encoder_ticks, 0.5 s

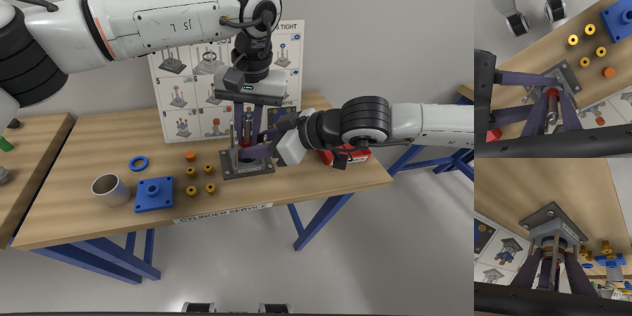R joints 93 49 -103 121 -116 34 -151, 483 -25 67, 42 63 -66, -83 55 0, 49. L joints 100 5 -92 73 -80 92 -123, 486 -21 90, 0 0 -100, 20 98 0, 25. Torso joints 281. Base. Head 0 50. Camera 147 0 426, 64 1 -77, 1 -100 0
3106,2606,874,3429,729,2432,333,49,3184,2108,998,2884,1136,3089,643,25,281,0,0,2048,2054,2620

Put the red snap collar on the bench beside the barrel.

3095,2604,872,3425,714,2428,338,39,3199,2105,1009,2873,1147,3107,638,0,281,0,0,2048,2053,2620
